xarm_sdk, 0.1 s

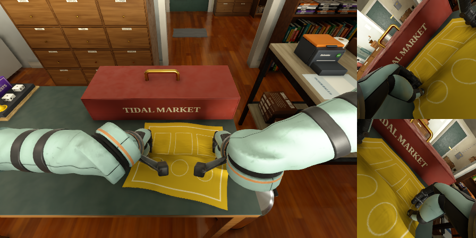R 483 -103 12, 2 0 -100, 100 -4 2, 14, tips 13 28 103, 18 55 105, 3 55 105. L 489 86 11, 2 -1 -100, -100 4 -2, 0, tips 13 -33 103, 17 -46 104, 4 -47 104. Base. Head 0 28. Camera 263 0 403, 67 0 -74, 0 -100 0
right.set_servo_cartesian([482.9, -103.5, 12.1, 178.7, -0.1, 87.6])
right.set_gripper_position(150)
right.move_thumb(12.9, 27.9, 103.1)
right.move_index(17.5, 54.8, 105.3)
right.move_middle(3.4, 54.7, 104.9)
left.set_servo_cartesian([489.3, 85.8, 11.2, -179.0, -0.3, -92.6])
left.set_gripper_position(1)
left.move_thumb(13.2, -33.5, 102.8)
left.move_index(17.5, -45.7, 104.0)
left.move_middle(3.5, -46.7, 103.7)
base.move(0.0, 0.0, 0.0)
head.move(0.1, 28.0)

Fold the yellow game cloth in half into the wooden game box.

right.set_servo_cartesian([482.7, -103.5, 8.8, 179.2, 0.1, 87.6])
right.set_gripper_position(0)
right.move_thumb(14.9, 44.9, 97.1)
right.move_index(17.5, 40.8, 101.3)
right.move_middle(3.5, 49.1, 103.0)
left.set_servo_cartesian([489.3, 86.0, 6.4, -179.2, -0.2, -92.6])
left.set_gripper_position(89)
left.move_thumb(12.2, -28.5, 104.7)
left.move_index(17.4, -49.7, 106.0)
left.move_middle(3.5, -49.9, 105.3)
base.move(0.0, -0.2, 0.0)
